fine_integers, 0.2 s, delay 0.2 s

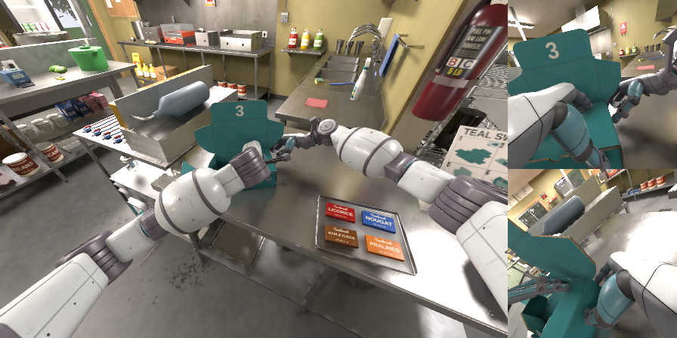R 829 -74 60, -50 73 -46, 87 44 -24, 34, tips 18 24 153, 21 102 155, 9 54 92. L 747 -30 86, 38 -28 -88, -90 -34 -28, 110, tips 22 6 153, 30 -123 155, 6 -124 155. Base. Head 0 42. Camera 204 0 550, 74 0 -67, 0 -100 0
82866,-7432,6029,-12109,-16902,-4316,3358,1774,2407,15263,2109,10188,15458,870,5423,9156,74684,-3000,8575,-24507,18052,-7598,10964,2232,646,15317,2956,-12327,15484,579,-12390,15450,0,0,0,13,7327

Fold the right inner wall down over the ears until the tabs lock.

82667,-7281,6024,-12136,-16845,-4298,1871,2154,2460,15293,2213,9127,15443,873,5426,9127,74788,-2434,6282,-27722,17606,-7054,9390,2456,-395,15517,2954,-12338,15482,565,-12320,15453,0,4,1,18,7326
